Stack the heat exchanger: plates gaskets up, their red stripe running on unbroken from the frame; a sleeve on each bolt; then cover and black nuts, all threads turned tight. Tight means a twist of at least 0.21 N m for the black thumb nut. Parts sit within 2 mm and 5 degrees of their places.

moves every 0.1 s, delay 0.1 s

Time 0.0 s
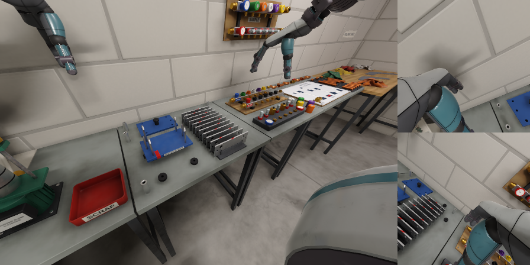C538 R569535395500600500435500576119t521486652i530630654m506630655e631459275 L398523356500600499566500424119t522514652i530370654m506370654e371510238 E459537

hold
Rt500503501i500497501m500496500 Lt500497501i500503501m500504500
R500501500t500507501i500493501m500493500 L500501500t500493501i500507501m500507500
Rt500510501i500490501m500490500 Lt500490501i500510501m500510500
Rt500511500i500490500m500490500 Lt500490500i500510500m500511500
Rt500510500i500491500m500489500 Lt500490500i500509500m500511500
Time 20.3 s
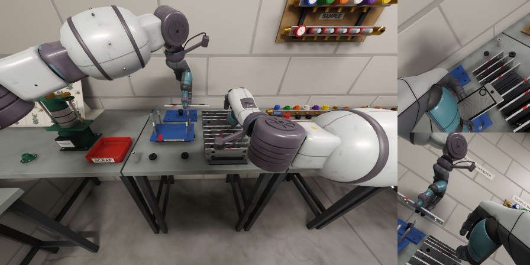C538 R525562353498573568498432573026t521535653i529581654m506581655e642546282 L479563375501595470498470405053t522481653i530408655m506408654e381529306 E499537

R512511491480500500500 L476502495513499501500
R512511491480500499500 L476503495513499501500t501485498i500509498
R512510491480500499500 L477508495512500501500e470506478
R512512490480500500500 L479514496511500500500e473508479
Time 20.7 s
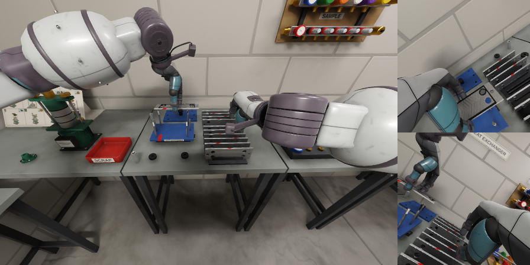C538 R529567349499588547498453588026t521534653i529581654m506581655e645543279 L470564374499599487500487401053t522481653i530408655m506408655e371530300 E499537

R511516492481500500500 L485520497508500500500t501484498
R510521493483500499500 L491524498505500500500t501483498i500510499
R507523496489501499500 L496521500m500507498
R503521498495501500500e502503498 L499515500
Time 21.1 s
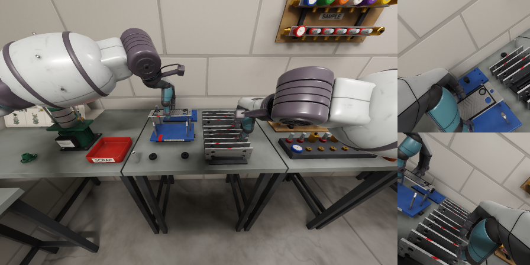C538 R534574344499598521498479598026t521534653i529581654m506581655e647541276 L463572373499600500500500400053t522481653i530408654m506408655e362535293 E499537

R501513499 L500507500
Lt501484498
Li499509498
Lt500485498
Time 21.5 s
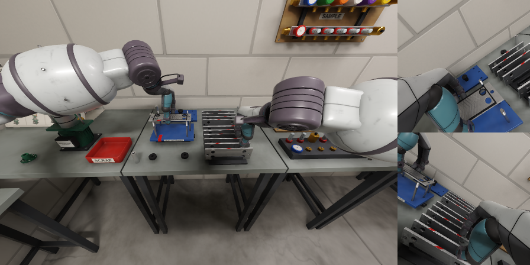C538 R535581343499599517499483599026t521534653i529581654m506581655e647542276 L463576373499600500500500400053t522481653i530408655m506408654e361538292 E499537

R500501500t500502500i500499500m500498500 L501500500m500506498
R500504501500499500500t500506500i500496500m500495500 L502504501500499500500m500506499
R500508501i500496500m500495500 L502508501500499499500t501483498i500510499
R501510500t500505500i500495500m500495500 L501511501
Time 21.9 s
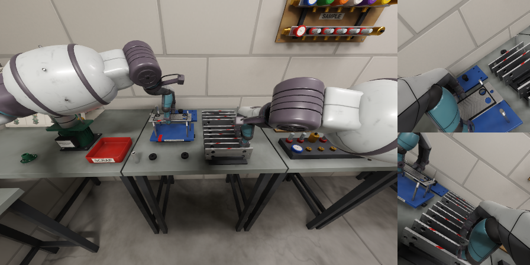C538 R535581343499599517498483599022t521537653i529580654m506579655e647543275 L463577373499600500500500400053t522481653i529408654m506408654e362538292 E499537

R500511500500500499500t500505500i500495500m500495500 L500510501
R500510500t500505500i500495500m500495500 L500509500
R500508500t500505500i500495500m500494500 L500510500t500485498i500509498e499501499
R500507500t500505500i500495500m500494500 L500511500t500486498
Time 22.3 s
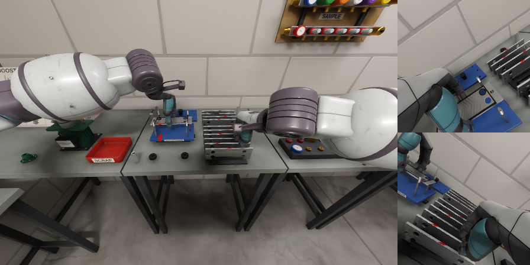C538 R535586343500599517498483599009t521543653i529573655m506572655e647545275 L463581373500600500501500400053t522481653i529408655m506408655e361540292 E499537

R500506500t500505500i500495500m500494500 L500510500t500487498i500508498
R500504500t500500499i500495500m500500499 L500512500i500508499
R500504500t500503499i500499500m500498499 L500512500t501484498
Rt501509497i500496498m500496498 L500512500t501483498i500509499
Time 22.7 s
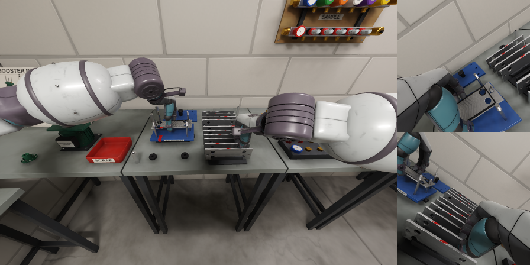C538 R535588343500598517498483598002t521546653i529568655m506568655e647546275 L463587373500600500500500400053t521481653i530408655m506408655e361543292 E499537

R500503500t501514496i500493497m500495498 L500511500i500510498m500507498
R500501500t502515495i500492496m500494497 L500510500
R501499500i500492497 L500508500t501484498
R501496500 L500505500
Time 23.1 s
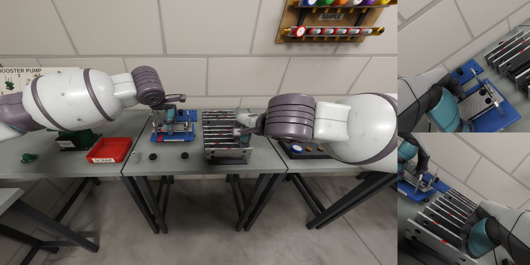C538 R535587343500598517498483598000t521548653i530567654m506568654e647546275 L463591373500600500500500400053t521481653i530408655m506408655e361545292 E499537

R500493500
R500494500
hold
hold
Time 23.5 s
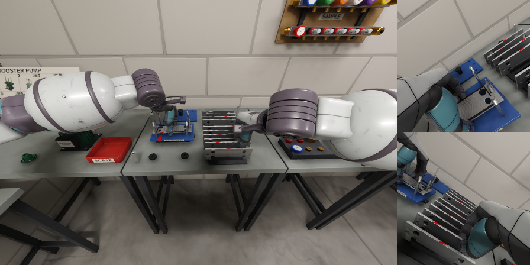C538 R535586343500599517498483599000t521548653i530568654m505568654e647545275 L463592373500600500500500400053t522481653i530408654m506408655e361545292 E499537

hold
hold
R500490500 L500499500t501492499i500505499m500503499
R500478500 Lt499500500i500501500m500501500
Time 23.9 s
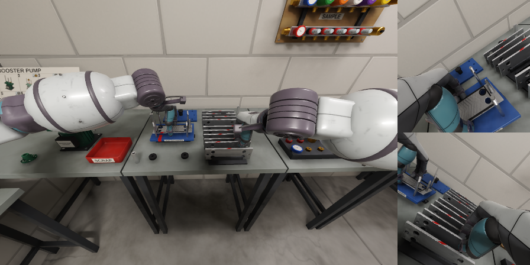C538 R535585343500599517498483599000t521548653i530568654m505568654e647545275 L463592373500600500500500400053t521481653i530408654m506408655e361545292 E499537

R499464500e500481502 Lt500501500i500499500m500499500
R498454501501500501500 L499498500
R495451503504500500500 L499490500t501500500i500499500m500499500
R491456505509500500500 L500480500t500501500i500499500m500499500e499488500
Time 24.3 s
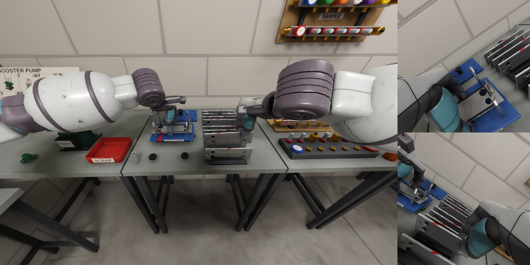C538 R535569344500598518498482598000t522548653i530568654m505567654e646537277 L463591373500600500501500400057t521484653i530407655m506407655e361545292 E499537

R485474508514500500500 L500468500t500504500i500494500m500495500e502482502
R480492510518500501500 L501458500t500507500i500490500m500490500e504478503
R479501512519500501500 L506452502496500500500t500509500i500488500m500488500
R479502512520500501500e487511516 L511452505492500500500t500509500i500489500m500488500
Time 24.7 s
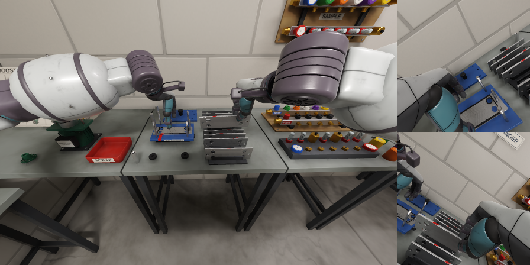C538 R529559347499593536498464593000t522548653i530568654m505567654e643536281 L463579373500600500501500400065t521487653i530401655m505402655e361538292 E499537

R479503512520500501500e486513517 L518461508487500501500
R478503512520500500500e485516519 L523470511484500501500t500502500
R479503513520500500500e482518519 L526476512482499500500
R479503513520500501500e482520518 L526478512482499500500t500499500
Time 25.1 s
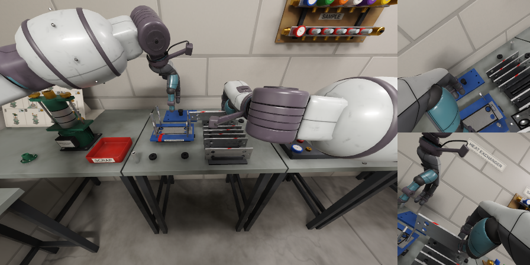C538 R520558354499579561498439579000t522548653i530568654m505567654e636541289 L470561376500599483501483401085t521495653i530390655m505390655e373528301 E499537

R479503512520500501500e482521517 L527479511482500501500
R479503512520500501500e480521517 L527481509483500501500
R480503513519500501500e479519516 L526496501486500500500
R481504513518500500500e482518514 L524512492489500500500
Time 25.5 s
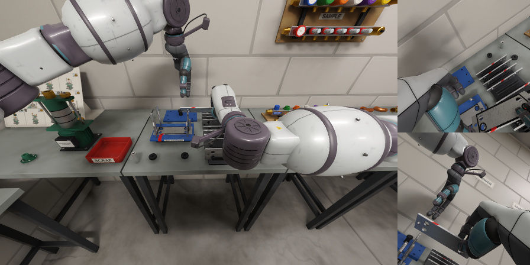C538 R509558361498555584499416555000t522548653i530568654m505567654e625551299 L483551379500589454502454411084t521494653i530390655m505390655e397521313 E499537

R484503510514500500500e487515510 L516518489494500500500
R489501506510499500500e490510506 L509516490
R495500502e496504502 L503509493
R499500500502500500500e499501501 L501503497
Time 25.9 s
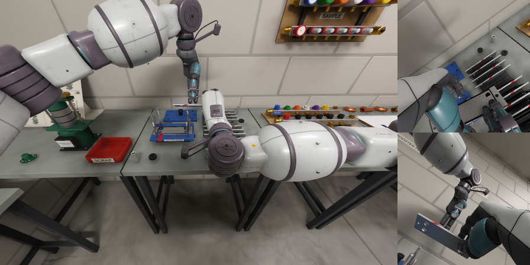C538 R504559365498540592499408540000t522548653i530568654m505567654e621556301 L489557375500585447502447415084t521494653i530390655m505390655e400524315 E499537

hold
hold
hold
hold
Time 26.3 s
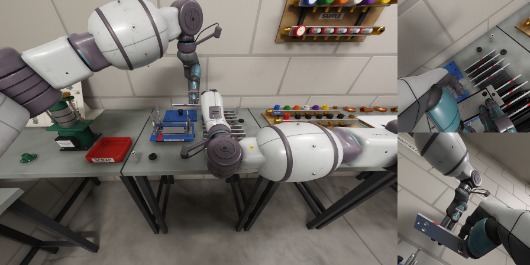C538 R503559365498538592499408538000t522548653i530568654m505567654e620556302 L490558374500585447502447415084t521494653i530390655m505390655e399525315 E499537

Rt500514495i499491496m501495498 L500505498501502499500t500496500i500503500m500504500
L501510497502505499500t500492500i500507500m500507500
L500510498502505499500t500490500i500510500m500510500
L500507499502503499500t500489500i500510500m500510500
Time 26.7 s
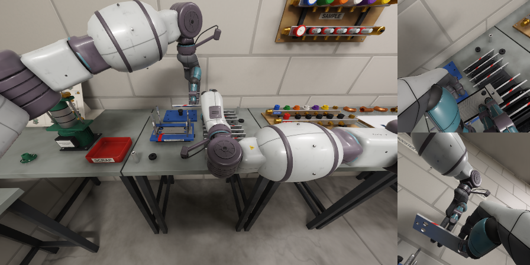C538 R503559365498538592499408538000t521548653i529567654m506568655e621556302 L490561374498586449497449414074t521489653i530395655m505395655e398527314 E499537

L500504499t500489500i500510500m500511500
L501501499500501500500t500492500i500505500m500506500
Lt500503500i500505500m500505500
Lt500493499i500506499m500503499
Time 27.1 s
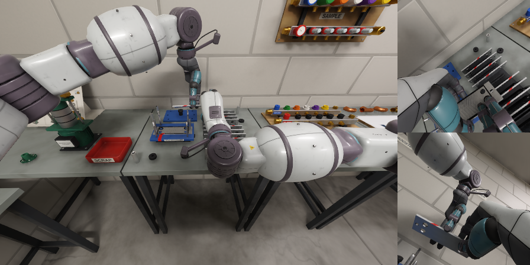C538 R503559365498538592499408538000t521548653i529567654m506568655e621556302 L490562373498587450495450413055t521480653i530404655m505405655e397528314 E499537

L500500500t501481497i500512498m501506498
Lt502471494i500516496m501508497
Lt502473495i500516497
Lt502472495i500518497m500510498
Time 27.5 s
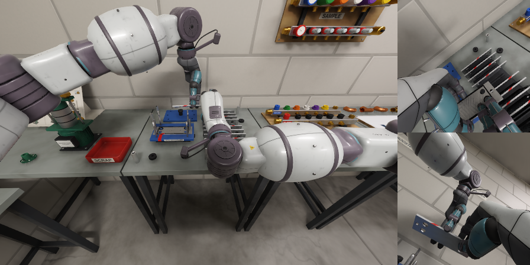C538 R503559365498538592499408538000t521548653i529567654m506568655e621556302 L490562373498587450495450414052t521479653i530407654m506406654e397528314 E499537

Lt502474495i500517497
Lt502476495i499516497m500509498
Rt502511497i500496499m500494498 Lt501488498i500513498m500507499
R499500501t502504499i500499500m500497499 Lt500503502i500506500m500503501
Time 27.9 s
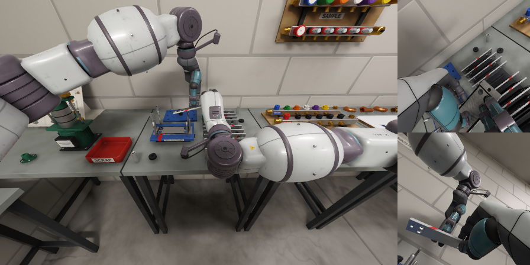C538 R503558365498538592498408538000t519547653i529565653m506570655e621556302 L490562374498587450495450414022t523458649i530416653m506415653e397527314 E499537

R499500500t502500500i500502500m500499499 Lt499507503i500504500
Ri500502500m500499499 Lt499512502i500498500m500498501
R500499499t501500500i500502500m500500499 Lt499512502i500491501m500494501
R501496493t501500499i500502500m500500499 Lt499512502i500487502m500491501
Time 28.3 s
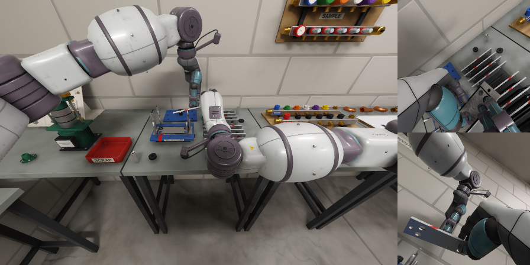C538 R503558365498538592499408538003t519545653i529567653m506570656e620556302 L490562373498587450495450414025t522463652i529419653m506418654e397528314 E499537

R501495492t501498499i500503500m500502499 Lt500508501i500492501
Rt501494500i500507501m500507499
Rt501491500i500511501m500510500 Li500501500
Ri500510501m500508500
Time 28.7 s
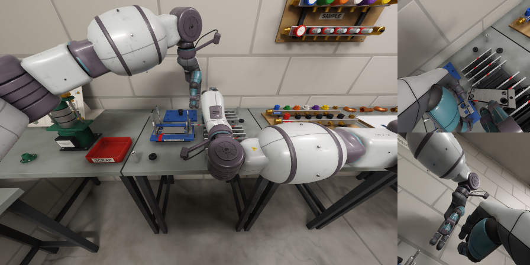C538 R504557362498538592499408538010t520542653i529571654m506573654e621556302 L490562373498587450495450414046t521475653i530408655m506409655e397528314 E499537

R500500500t501496500
hold
hold
hold
